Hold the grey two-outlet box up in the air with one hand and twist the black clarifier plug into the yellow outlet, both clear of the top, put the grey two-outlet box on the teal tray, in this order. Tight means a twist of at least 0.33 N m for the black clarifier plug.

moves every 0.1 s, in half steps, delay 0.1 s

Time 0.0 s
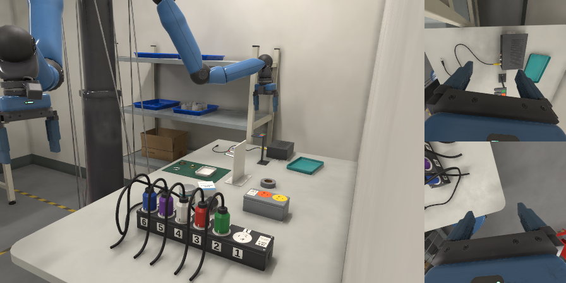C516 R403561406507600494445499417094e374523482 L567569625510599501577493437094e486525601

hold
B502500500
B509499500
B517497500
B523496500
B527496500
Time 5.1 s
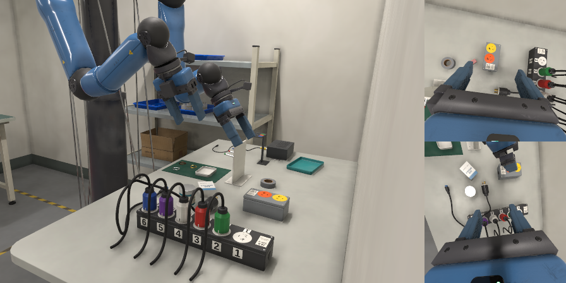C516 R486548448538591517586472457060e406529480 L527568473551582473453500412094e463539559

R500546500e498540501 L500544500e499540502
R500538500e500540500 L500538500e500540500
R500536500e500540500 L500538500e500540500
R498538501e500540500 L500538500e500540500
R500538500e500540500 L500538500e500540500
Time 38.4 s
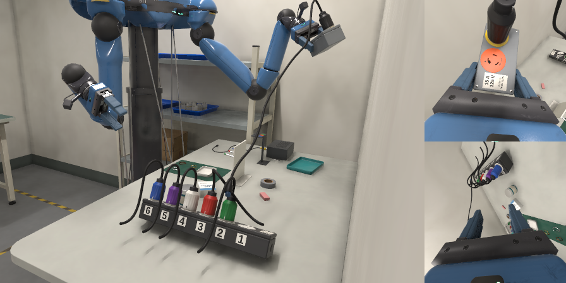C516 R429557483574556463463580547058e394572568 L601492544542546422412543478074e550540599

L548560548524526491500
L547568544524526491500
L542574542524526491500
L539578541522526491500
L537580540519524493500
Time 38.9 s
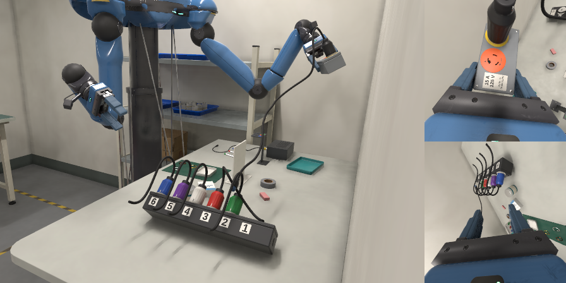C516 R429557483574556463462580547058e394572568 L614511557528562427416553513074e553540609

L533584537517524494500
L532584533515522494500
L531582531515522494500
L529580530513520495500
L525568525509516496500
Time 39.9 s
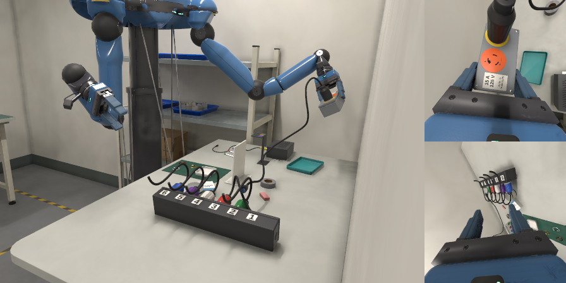C516 R429557483574556463462580547058e394572568 L628548570511577437431552551074e553542617

L498496501
hold
R500500500500500500478
R506500500504506500500
R517500500513514499500
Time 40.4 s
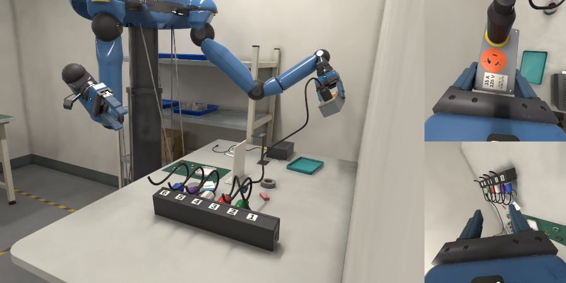C516 R430557483574557463463580548058e394572568 L628548570510577437432552551074e553542617

R535502502521524498500 L498496501501500502500
R549506500529534497500
R564506499538544494500 L500496500498500501500
R573508500542550492500
R577508500543552488500
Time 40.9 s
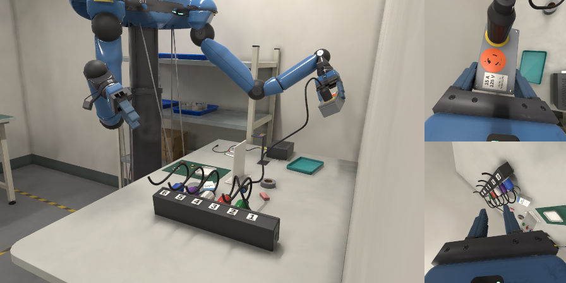C516 R443559483563566458485563576036e394572567 L628548570510577437432551552074e553542616

R579510500543554484500
R582512501544556481500
R584514502543556477500
R584516502541554473500
R584518502541554472500
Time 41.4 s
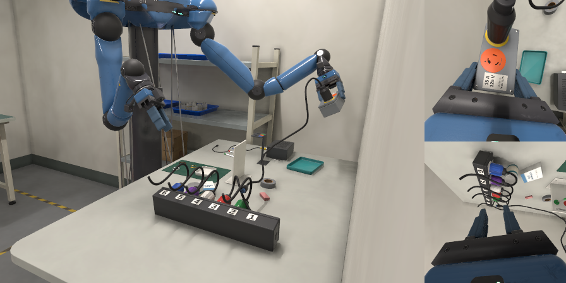C516 R466562483552574457538525589036e401571559 L628548570510577437432551552074e553542616

R586520501540554470500
R588524500537552469500
R588528500537552469500
R586530501539554468500
R586532501538554466500
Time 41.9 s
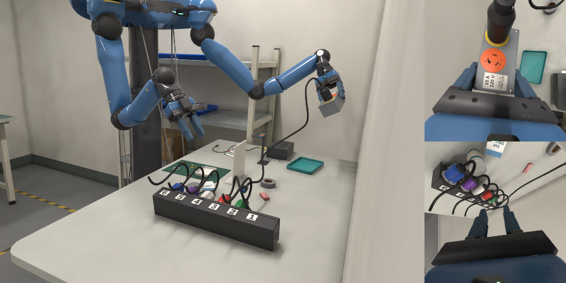C516 R491569483551575458579479558036e411569554 L628548570510577437432551552074e553542616

R585534499536554467500
R585538499535556469500
R585540499533556470500
R583542498532556473500
R577544494530552473500
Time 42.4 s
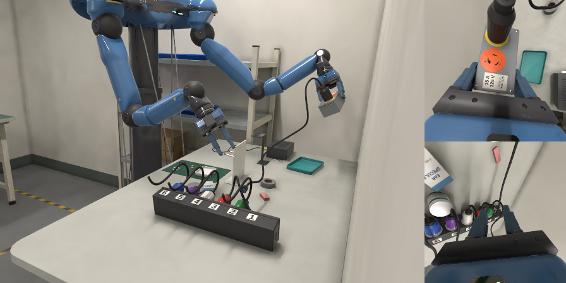C516 R516580483550575455583445500036e423565550 L628548570510577437432551552074e553542616

R567546489524542478500
R556548483516530485500
R544548475510518492500
R533550470505508496500
R525546469
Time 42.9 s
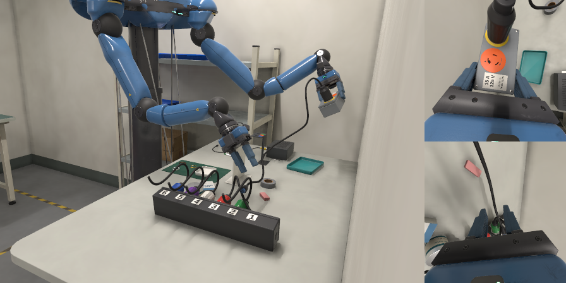C516 R533593479546575453570437466036e436559546 L628548570510577437432551552074e553542616

R519540471
R515532477
R511524483
R505514490
R502506493
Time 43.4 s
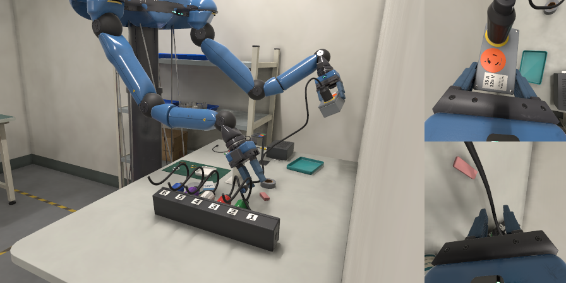C516 R539602473546575453569436466036e442553541 L628548570510577437432551552074e553542616

hold
R499500498
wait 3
R498498501500500500495
hold
hold
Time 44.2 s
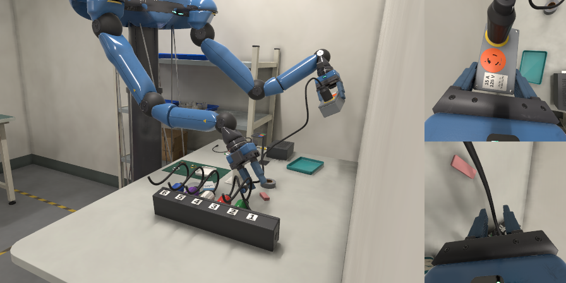C516 R539603472546575453569436466036e443552540 L628548570510577437432551552074e553542616

hold
R498498501500500500495
hold
R498498501500500500495
hold
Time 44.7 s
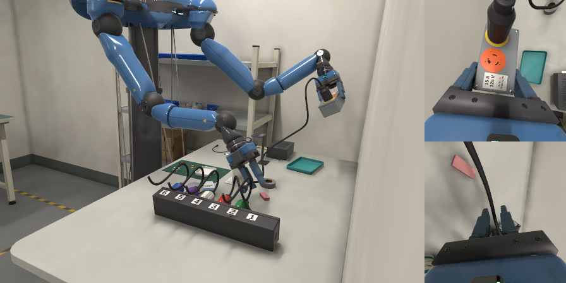C516 R539603472546575453569436466026e443552540 L628548570510577437432551552074e553542616

R500500500500500500495
hold
R500498500500500500495
hold
R498498501500500500497
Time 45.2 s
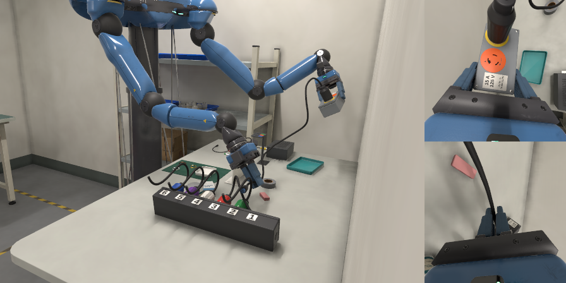C516 R539603472546576453569437466011e443552540 L628548570510577437432551552074e553542616

hold
R498498501500500500497
hold
R499498503
R498498505
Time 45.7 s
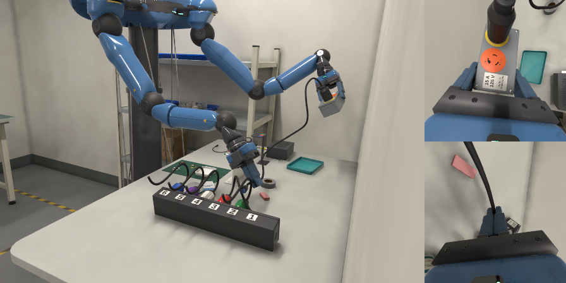C516 R539603472546576453569437466006e443552540 L628548570510577437432551552074e553542616

R495500510
R494500517
R492498523
R492498524
R497498525
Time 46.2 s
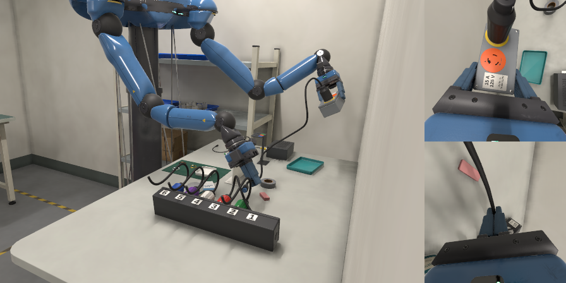C516 R538603476546576454569437466006e441554543 L628548570510577437432551552074e553542616

R499498526
R504496526
R508496527
R510496526
R510496526
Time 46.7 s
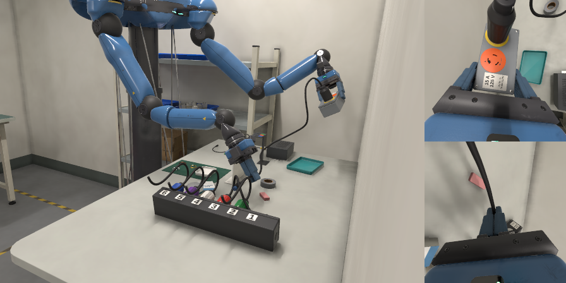C516 R539603483546576453569437466006e440556546 L628548570510577437432551552074e553542616

R508496527
R507496525
R507496519
R504498511
R503498507
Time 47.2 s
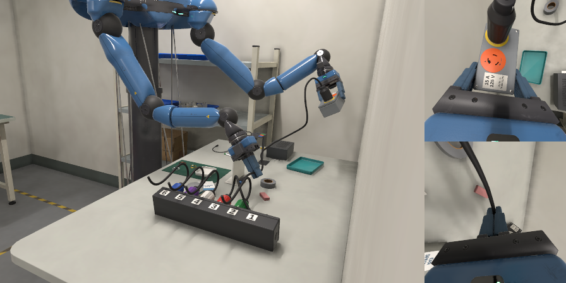C516 R541602490546576453569437466006e441556549 L628548570510577437432551552074e553542616

hold
hold
hold
R498492501
R498484501
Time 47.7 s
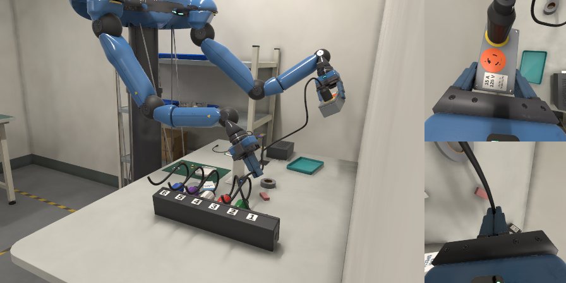C516 R542602490546576453569437466006e441556549 L628548570510577437432551552074e553542616

R500474500
R502464499
R504458499
R506458498499500498500
R516460498499502496500
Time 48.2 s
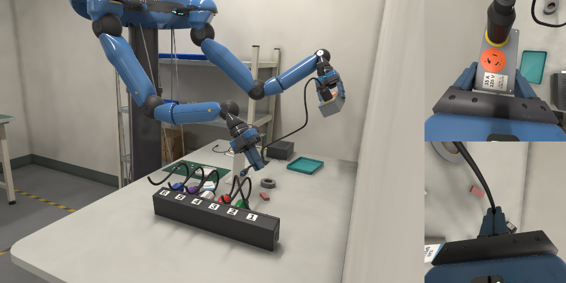C516 R542594490546576453569437466006e442556549 L628548570510577437432551552074e553542616

R531464497498502494500
R539470491495502493500
R543478484495502491500
R537488469496504491500 L498496501
R527496453496504491500
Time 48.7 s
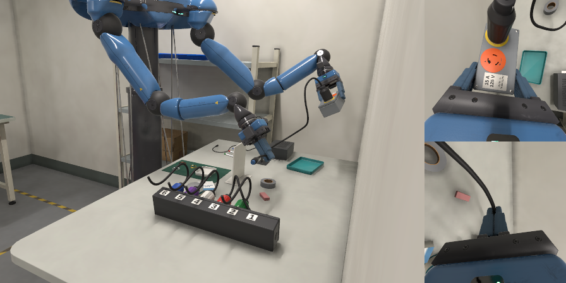C516 R551586488549571450565432467006e448551547 L628548570510577437432551552074e553542616

R519502443495504491500
R515506439495504493500
R512506442497504493500
R512506448497502493500
R508504460496502495500
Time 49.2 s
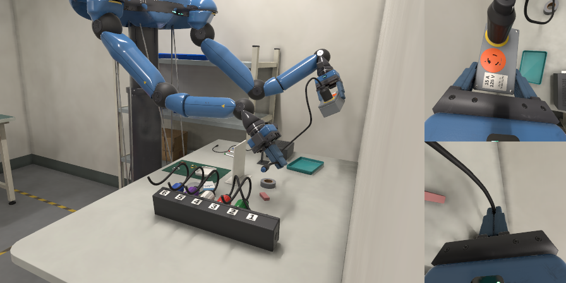C516 R558587473552566446559426466006e455542540 L628548570510577437432551552074e553542616

R503502475499502496500
hold
hold
R498498501
hold
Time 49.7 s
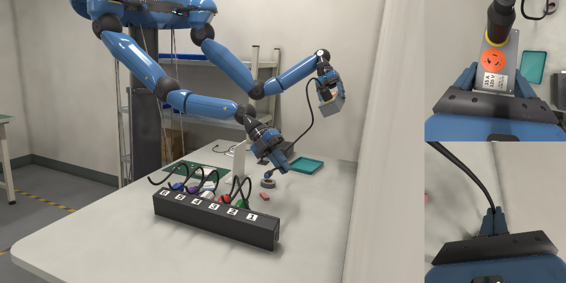C516 R559588467553564444556424467006e458537536 L628548570510577437431551552074e553542616

hold
hold
R498500501 L498498501
R498510501e498512501 L498506501e500510500
R498524501e498530501 L498522501e502526499
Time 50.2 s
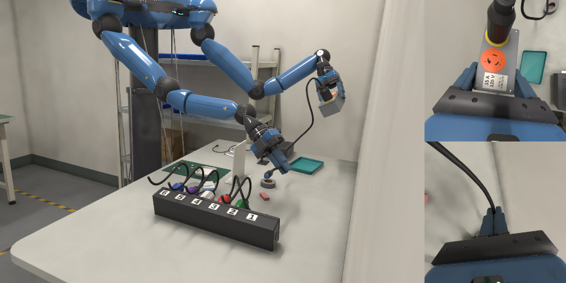C516 R559588467553564444556424467006e458537536 L628548570510577437432551552074e553542616

R498540501e500540500 L498538501e500540500
R500548500e502538499 L500546500e498544501
R500548500e502538499 L500546500e498544501
R500542500e500540500 L498540501e500542500
R498538501e500542500 L496536501e500542500
